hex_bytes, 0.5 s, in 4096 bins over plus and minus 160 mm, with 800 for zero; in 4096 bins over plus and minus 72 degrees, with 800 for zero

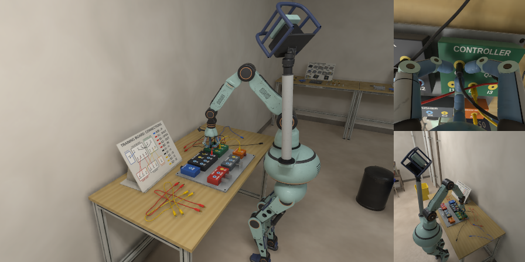R 95 780 1555, 0 100 0, 83 0 55, 21, tips 0 -19 132, 16 9 132, -16 9 132. Base. Camera 1661, 0 39 92, 100 0 0

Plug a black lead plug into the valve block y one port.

801802795800800800D77800800800800800800800800800800800800
